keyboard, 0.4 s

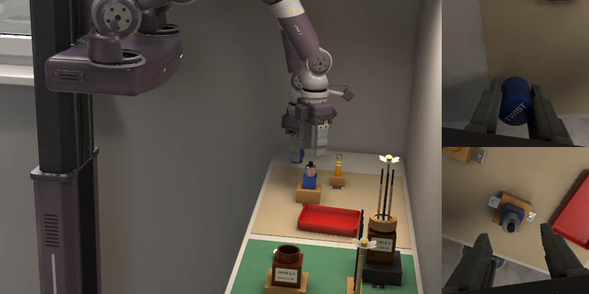R 244 600 1750, 3 100 0, 41 -1 -91, 60. L 229 693 1953, 0 100 0, -39 0 -92, 33. Base. Camera 1596, 1 33 95, 100 -2 0

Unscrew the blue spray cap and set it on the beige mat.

R> d2 f1 w5 j1 L> d1 x33
